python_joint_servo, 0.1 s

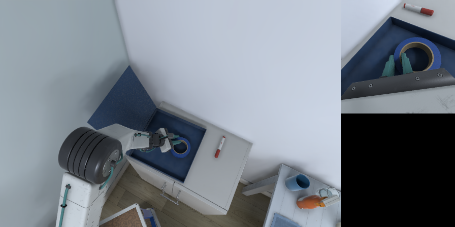R joints 48 39 121 66 -38 156, 539 -562 37, -9 -75 -65, -99 11 0, 19. Camera 239 -365 1048, 40 -20 -89, -44 -90 1
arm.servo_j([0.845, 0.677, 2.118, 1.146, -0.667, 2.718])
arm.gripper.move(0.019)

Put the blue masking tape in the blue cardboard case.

arm.servo_j([0.842, 0.706, 2.110, 1.132, -0.678, 2.745])
arm.gripper.move(0.044)
